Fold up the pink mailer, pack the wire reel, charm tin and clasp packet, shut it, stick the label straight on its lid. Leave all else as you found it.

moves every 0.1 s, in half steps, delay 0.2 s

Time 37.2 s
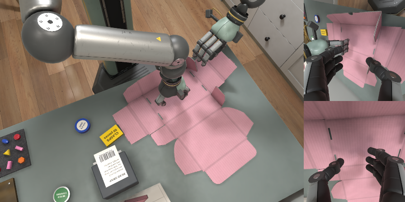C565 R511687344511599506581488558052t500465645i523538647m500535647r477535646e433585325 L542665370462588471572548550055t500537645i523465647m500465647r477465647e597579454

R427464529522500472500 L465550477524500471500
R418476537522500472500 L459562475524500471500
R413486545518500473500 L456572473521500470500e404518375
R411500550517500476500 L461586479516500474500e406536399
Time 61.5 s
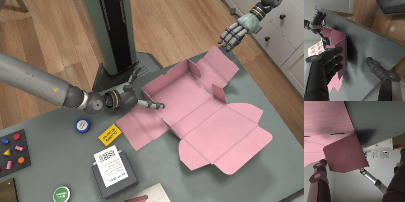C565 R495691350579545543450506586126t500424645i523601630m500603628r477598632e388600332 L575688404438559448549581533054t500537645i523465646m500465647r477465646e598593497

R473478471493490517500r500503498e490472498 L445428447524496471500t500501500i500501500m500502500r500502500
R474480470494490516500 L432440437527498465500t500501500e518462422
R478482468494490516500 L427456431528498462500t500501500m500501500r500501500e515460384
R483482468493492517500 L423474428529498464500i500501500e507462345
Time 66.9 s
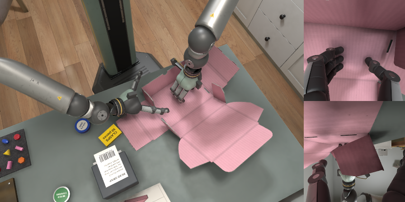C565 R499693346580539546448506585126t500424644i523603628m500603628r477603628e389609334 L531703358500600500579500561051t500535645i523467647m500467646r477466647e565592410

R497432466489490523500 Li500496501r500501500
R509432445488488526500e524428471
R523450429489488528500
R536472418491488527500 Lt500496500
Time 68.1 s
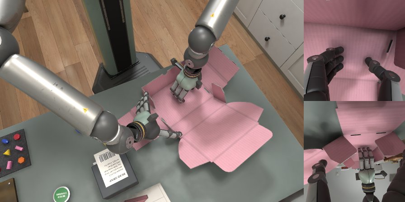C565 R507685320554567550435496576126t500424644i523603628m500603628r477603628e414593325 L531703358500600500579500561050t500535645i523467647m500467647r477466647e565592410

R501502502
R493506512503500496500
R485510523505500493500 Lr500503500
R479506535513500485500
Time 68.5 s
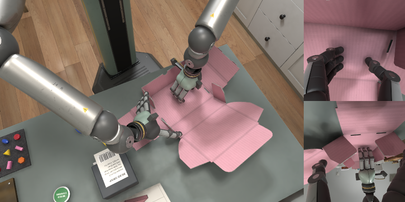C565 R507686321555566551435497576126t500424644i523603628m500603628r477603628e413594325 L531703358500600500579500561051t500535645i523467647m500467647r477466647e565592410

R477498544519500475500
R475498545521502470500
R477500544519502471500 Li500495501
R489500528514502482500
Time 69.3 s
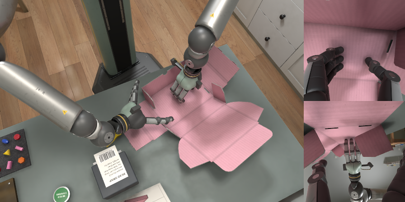C565 R500686333569541560435499576126t500424644i523603628m500603628r477603628e399604329 L531703358500600500579500561051t500535645i523467646m500467647r477466647e565592410

Lt500495500
R502500499
R502502499
hold
R500500500
hold
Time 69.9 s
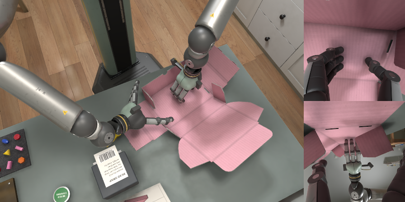C565 R500686333569541560435499576126t500424644i523603628m500603628r477603628e399604329 L531703358500600500579500561050t500535645i523467646m500467647r477466647e565592410

Lr500505500
R501486497495500507500
R496464491485498520500
R490454478479496530500
R482464467476496534500
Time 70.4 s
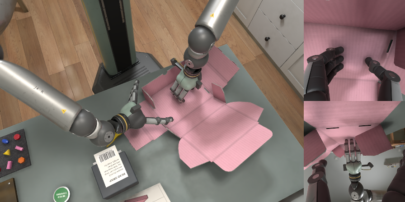C565 R499683332566549558435498576126t500424644i523603628m500603628r477603628e398599328 L531703358500600500579500561050t500535645i523467646m500467647r477467647e565592410

R476484456477496535500
R473506444479496535500 Li500494501
R484532452483496528500
R505560482487498520500
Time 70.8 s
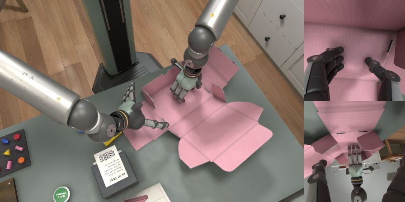C565 R494679322549573549434494575126t500424644i523603628m500603628r477603628e402587325 L531703358500600500579500561050t500535645i523467646m500467647r477467647e565592410

R522556509493498512500e549516496
R535522530e534506497 Lr500503500
R540492541
R541482544
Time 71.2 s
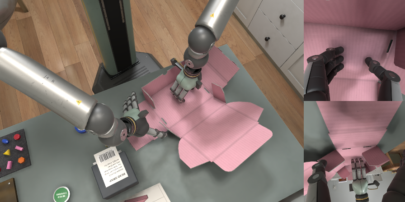C565 R497688322540580545433492574126t500424644i523603628m500603628r477603628e412588324 L531703358500600500579500561050t500535645i523467646m500467647r477467647e565592410

R537482513504500494500
R531482458514500482500t500501500
R523488442519502475500 Lt500495500
R515502471515502477500 Lt500495500
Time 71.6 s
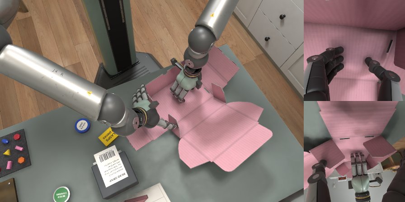C565 R505684324545575548433493574126t500424644i523603628m500603628r477603628e415590324 L531703358500600500579500561051t500535645i523467646m500466647r477467647e565592410

R512510497510504480500
R511512504509504482500
R506510504506504486500
R505506502503502492500 Lm500499501r500502500
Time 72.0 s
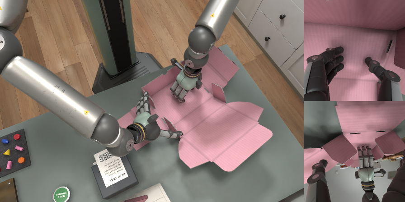C565 R508685320556563553434496575126t500425644i523603628m500603628r477603628e415595325 L531703358500600500579500561051t500535645i523467646m500467647r477467647e565592410

R503502501
hold
hold
R495506509502500499500
R489510519504500498500
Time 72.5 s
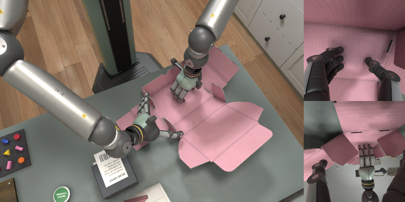C565 R508686320560559554434497575126t500425644i523603628m500603628r477603628e414598326 L531703358500600500579500561050t500535645i523467646m500467647r477467647e565592410

R487504520503500496500 Li500495502
R487496515503500496500
R486494518505500496500 Lr500501500
R486494518504500494500
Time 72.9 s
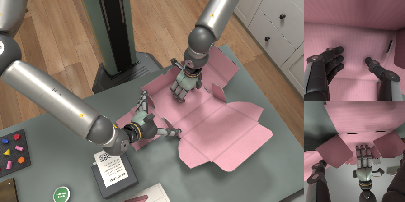C565 R506687324561557555434498575126t500425644i523603628m500603628r477603628e410600326 L531703358500600500579500561050t500535645i523467647m500467647r477468647e565592410

R490496512503500496500t500501500
R497498504502500499500
Li500495501
hold
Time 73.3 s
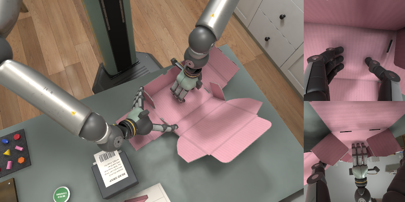C565 R503686326563554556434498575126t500425644i523603628m500603628r477603628e406600327 L531703358500600500579500561050t500535645i523467647m500467647r477468647e565592410

hold
hold
Lr500500499
R503500496 Lr500499500
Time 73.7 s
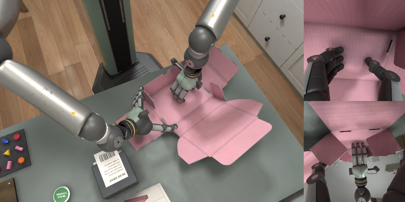C565 R503686326563554557434498575126t500425644i523603628m500603628r477603628e406600327 L531703358500600500579500561050t500535645i523467647m500467647r477468647e565592410

R506496484502500504500 Lr500499500
R508498476
R508508480
R506514490
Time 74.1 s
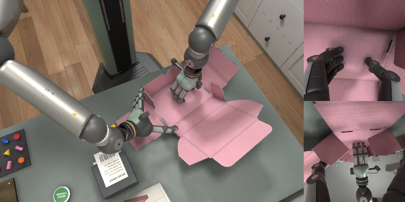C565 R504685323562554557434496575126t500425644i523603628m500603628r477603628e409600326 L531703358500600500579500561050t500535645i523467647m500467647r477467646e565592410

Li500496501
R502502499 Lm500500501
hold
hold
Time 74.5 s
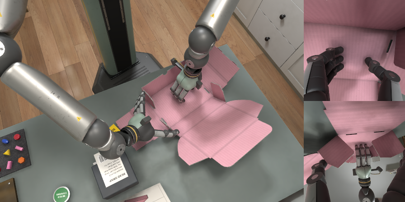C565 R505687322562554557434496575126t500425644i523603628m500603628r477603628e411601326 L531703358500600500579500561050t500535645i523467647m500466647r477467646e565592410

R498502501
R496502502
R491498509504502498500
R485494519506502495500
R481494525506500490500t500501500 Lt500496501
R480496527506500490500 Lm500501500
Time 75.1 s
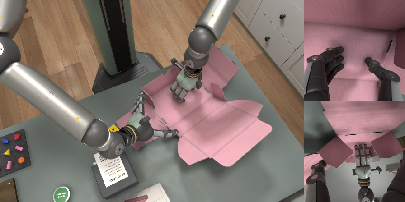C565 R504687323562553557434496575126t500424643i523603628m500603628r477603628e410601327 L531703358500600500579500561050t500535645i523467647m500466647r477467646e565592410

R488498517
Rt500502500
R503500501502500499500 Li500496501
Rt500501500
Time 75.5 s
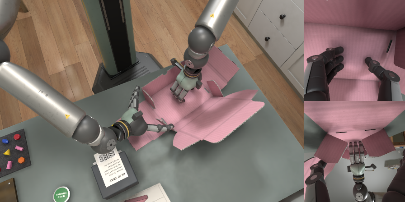C565 R500686327566547559435497576126t500423643i523603628m500603628r477603628e403603328 L531703358500600500579499561050t500535645i523467646m500467646r477467646e564592410

R501500502t500501500
R500500504
R491502513504502498500t500501500
R484504526505502496500 Li500497502m500501501
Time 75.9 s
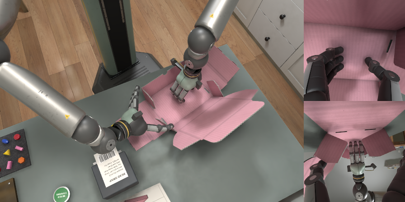C565 R500686327566546559435497576126t500424642i523603628m500603628r477603628e403603328 L531703358501600501579499561050t500535645i523467646m500467646r477467646e564592410

R480506532504504494500t500501500
R483506528505504491500 Lr500499501
R485512529503506492500 Lt500496500
R489516528501508493500 Lr500501500
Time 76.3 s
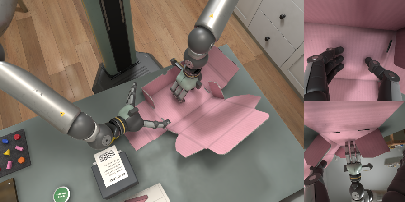C565 R496687333569542559436498577126t500425642i523603628m500603628r477603628e396605331 L531703358500600500579499561050t500535645i523467647m500467647r477467646e564592410

R494510516 Li500496501r500501500
R498502505
Lt500496499
hold
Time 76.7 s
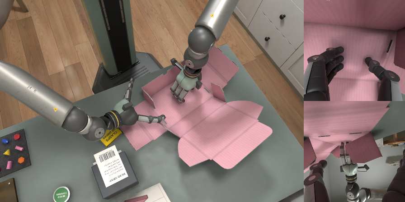C565 R494689337573539556439500579126t500425642i523603628m500603628r477603628e392607333 L531703358500600500579500561050t500535645i523467647m500467647r477467647e565592410

L503500501500500500500
hold
Lt500499500
Lt500502500i500499500m500499500r500499500
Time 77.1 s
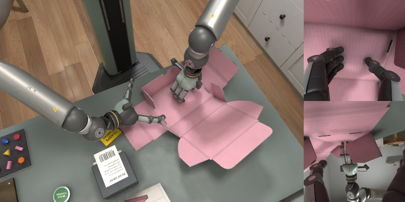C565 R494690337573539556439499579126t500425642i523603628m500603628r477603628e391607333 L531703357500600501579500561048t500533645i523465647m500467647r477467647e565592410

hold
L500498504500500500500
hold
L501498502i500501500
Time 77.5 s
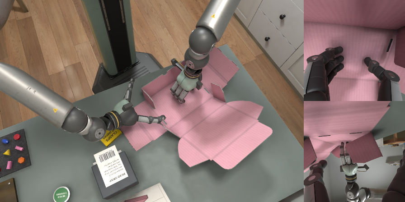C565 R494689337573539556439499579126t500425642i523603628m500603628r477603628e391607333 L531703357500600500579500561048t500533645i523465647m500467647r477467647e565592410

hold
R495498503498500501500 Lt500503501i500500499m500498500r500499500
R470488497492500511500
R446480490484500521500 Lt500502500
R456486479481500525500 Lr500499500
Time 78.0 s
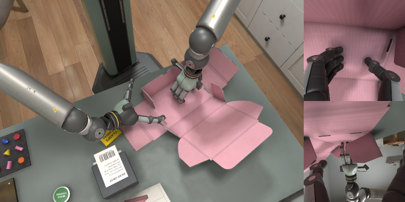C565 R493689337572540556439499579126t500425642i523603628m500603628r477603628e389604333 L531703357500600500579500561051t500535645i523466647m500466647r477466647e565592410

R484500468484500521500
R522516472
R548522485501500497500 L503496501
R554518511509502487500 L502470504
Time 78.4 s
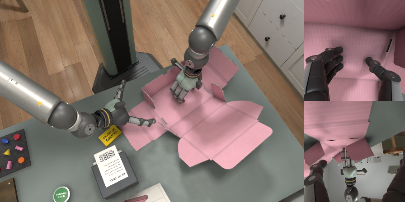C565 R486688330565558550440500580126t500425642i523603628m500603628r477603628e388599331 L531703357500600500579500561053t500536645i523465646m500465647r477466647e565592410

R544508527513502480500 L503438507
R523502524509502487500 L513416505501500502500
R508498512502502495500 L525408497504500505500
L544414490510500506500
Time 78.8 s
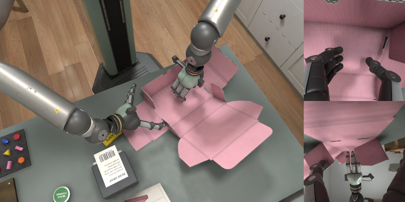C565 R497691333570548553440500580126t500425642i523603628m500603628r477603628e394606331 L532694357500600500579500561053t500536645i523465646m500465647r477466647e569585412

L559432485513500509500
L577462480517500512500
L588492480520500515500e457494467
L581504483518500514500e443494456
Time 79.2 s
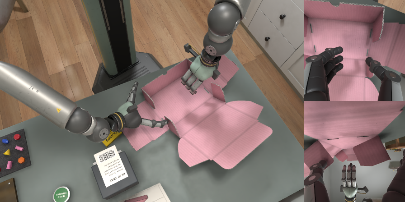C565 R497691333571547552440500580126t500425642i523603628m500603628r477603628e394606332 L543677355494599508579500561053t500536645i523465646m500465647r477466647e569577413

L566502486513500509500e432506455
L559502489512500507500e417532449
L540498492507500505500e430540461
L515496495e464524484
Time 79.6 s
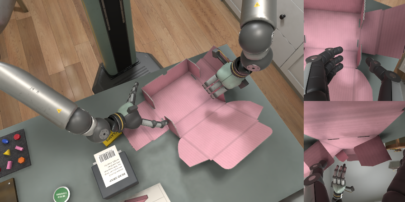C565 R497691333571547552440500580126t500425642i523603628m500603628r477603628e393606332 L558678351485597520579500561053t500536645i523465646m500465647r477466647e560577406

L504498505500500500500
hold
hold
hold
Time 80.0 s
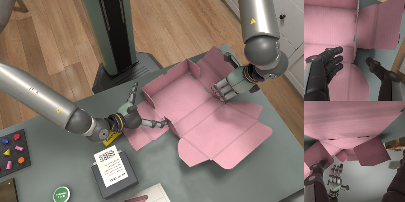C565 R497691333571547552441500580126t500425642i523603628m500603628r477603628e393606332 L563678349482596523579500561053t500536645i523465646m500465647r477466647e552581401

hold
R499498503 L498500510
hold
R500496504
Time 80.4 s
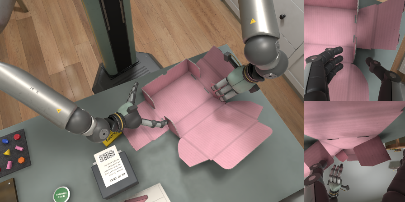C565 R497691333571547552440500580126t500425642i523603628m500603628r477603628e393606332 L563678349482596523579500561053t500536645i523465646m500465647r477466647e552581402

L499498507
hold
Lt500499500m500501499r500501500
L499504507t500496500i500504500m500505499r500504500
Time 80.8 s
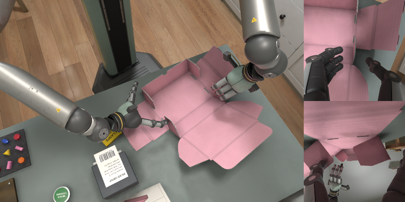C565 R497691333571547552440500580126t500425642i523603628m500603628r477603628e393606332 L563678350482596523579500561053t500536645i523465646m500465647r477466647e553580402

L497510508t500495500m500505500r500505500
L495514509t500495500i500505500m500504500r500505500
L495516509t500495500i500504500m500504500r500505500
L498516510t500495500i500504500m500505500r500505500
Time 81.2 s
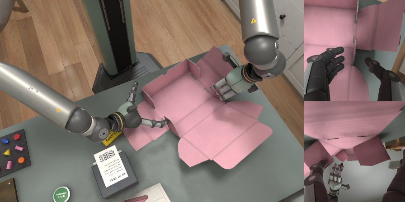C565 R497691333571547552440500580126t500425642i523603628m500603628r477603628e393606332 L563680350482596523579500561045t500532645i523469646m500470646r477470647e553582402

L497514508t500495500i500504500r500505500
L497514508t500495500i500504500m500504500r500505500
L495514509t500495500i500504500m500504500r500505500
L495514509t500495500i500504500m500504500r500505500
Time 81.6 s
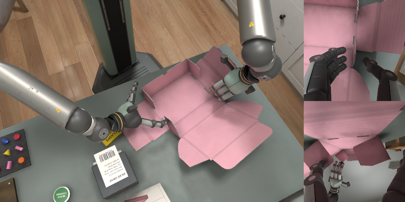C565 R497691333571547552440500580126t500425642i523603628m500603628r477603628e393606332 L562684351482596523579500561035t500527645i523473646m500475646r477476647e553584402

L497514508t500495500i500504500m500504500r500505500
L497514508t500495500i500504500m500504500r500505500
L495514509t500495500i500504500m500504500r500505500
L495514509t500495500i500504500m500504500r500505500
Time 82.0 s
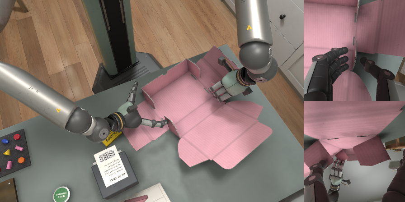C565 R497691333571547552440500580126t500425642i523603628m500603628r477603628e393606332 L562687352482596523579500561025t500522645i523478646m500479646r477481647e553586402

L497514508t500495500i500504500m500504500r500505500
L497508508t500495500i500504500m500504500r500505500
L498502505t500495500i500504500m500504500r500505500
Lt500495500i500504500m500504500r500505500
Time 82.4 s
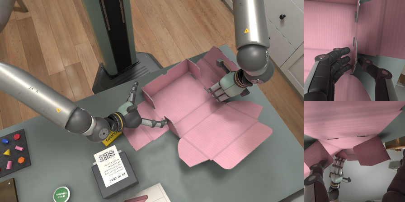C565 R497691333571547552440500580126t500425642i523603628m500603628r477603628e393606332 L561690352482596523579500561015t500516645i523483646m500484646r477487647e553588403

Lt500495500i500504500m500504500r500505500
Lt500495500i500504500m500504500r500505500
Lt500495500i500504500m500504500r500505500
Lt500501500i500504500m500505500r500501499
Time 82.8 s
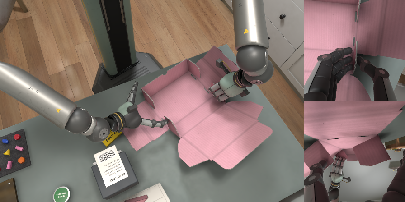C565 R497691333571547552440500580126t500425642i523603628m500603628r477603628e393606332 L561690352482596523579500561005t500511645i523487646m500488646r477492647e553588402

Li500504500m500505500
Li500504500m500505500
Li500505500
Li500505500m500499500
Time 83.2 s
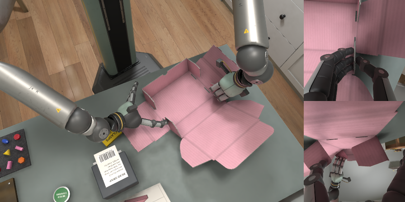C565 R497691333571547552440500580126t500425642i523603628m500603628r477603628e393606332 L561690352482596523579500561001t500512645i523491646m500493647r477493646e553588402

Lt500490496i500503499m500504498r500504499
Lt500479489i500507496m500510495r500510496
Rt500499499 Lt500470482i500512492m500515492r500515493
Rt500491496 Li500514492m500516492
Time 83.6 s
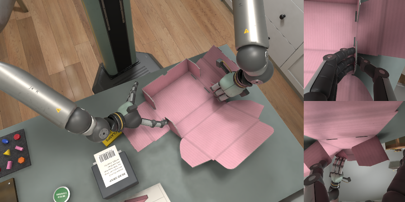C565 R497691333571547552440500580126t500425642i523603628m500603628r477603628e393606332 L561690352482596523579500561000t500510644i523494646m500494646r477494646e553588402

Rt500482490 Lr500514493
Rt500476485i500499500m500499500r500499500
Rt500480486
hold
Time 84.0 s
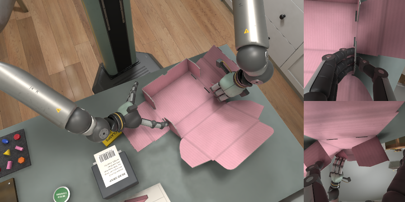C565 R497691333571547552440500580126t500410635i523603628m500603628r477603629e393606332 L561690352482596523579500561000t500509644i523494646m500494646r477495646e553588403

Ri500502499
hold
hold
R500498500500498500500 L494500516492500493500
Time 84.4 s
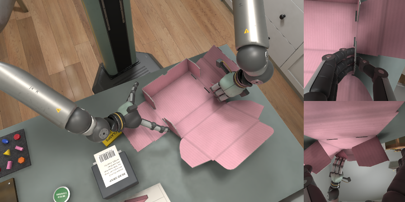C565 R497691333571547552440500580126t500398625i523603629m500601630r477601629e393606332 L561690352482596523579500561000t500509644i523494646m500494646r477495646e553588403

R498498496 L491498522482500486500e588466548
R501496497500498500500 L489496523479500484500
R501496497 L487496520476500483500
R498498496500498500500 L484498517475500481500
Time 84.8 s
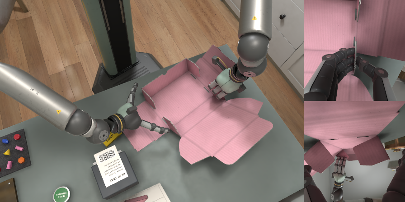C565 R497691332571547553440500580126t500398625i523603629m500601630r477601629e394606331 L560690354489598515579500561000t500509644i523494645m500494646r477495646e564584408

L484500517475500481500
R498498501 L485502519475500481500
L487502520475500481500t500474484m500516492r500515492
L487504520476500483500
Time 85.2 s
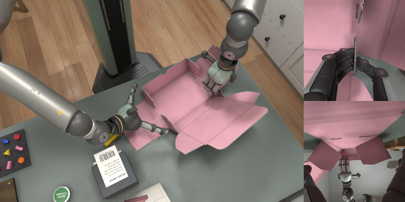C565 R496691331570546554439500579126t500398625i523603629m500601630r477601629e395605331 L557691358505600495579499561000t500509644i523494645m500495646r477495646e577580420

L489506519480500485500
L489506519482500486500
L489508519485500487500e503504501
L490510516485500487500e498506496
